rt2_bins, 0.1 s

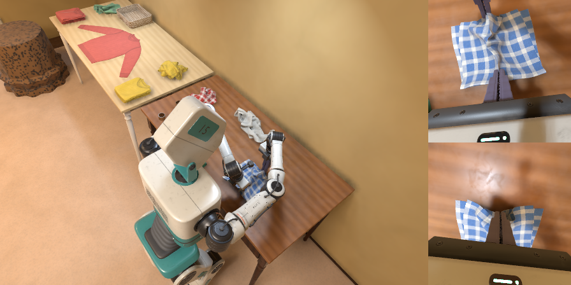R 565 -17 835, -8 0 -100, -1 -100 0, 3. L 390 -28 847, 36 0 -93, -1 -100 -1, 2. Base. Camera -229 -516 2118, 41 49 -77, 79 -61 3

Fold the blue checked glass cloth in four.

0 128 127 135 128 126 128 244 128 128 133 128 130 130 245 128 128 128
